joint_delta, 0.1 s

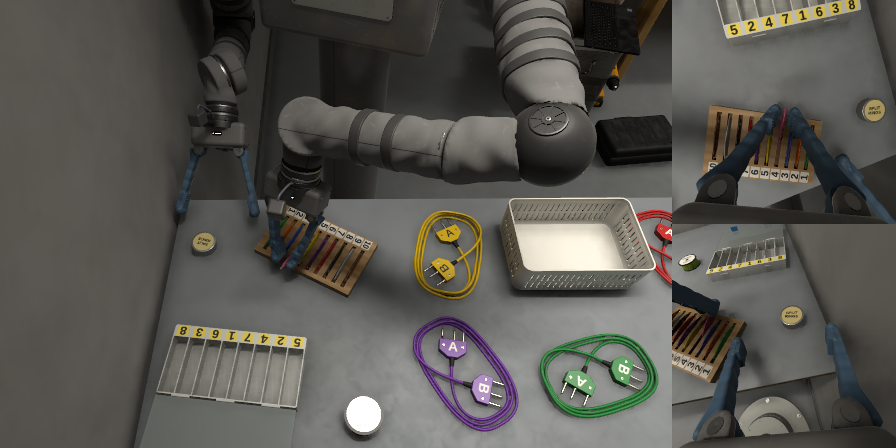R joints -28 15 -16 143 16 -69 -150, 389 -152 35, 78 20 -59, 24 -97 -1, 124. L joints 85 21 -110 119 -155 89 70, 451 9 43, 38 -7 -92, -20 -98 0, 13. Camera 858 229 818, -53 -17 -83, -30 95 0

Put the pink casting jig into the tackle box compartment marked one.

L497500498498496497501500
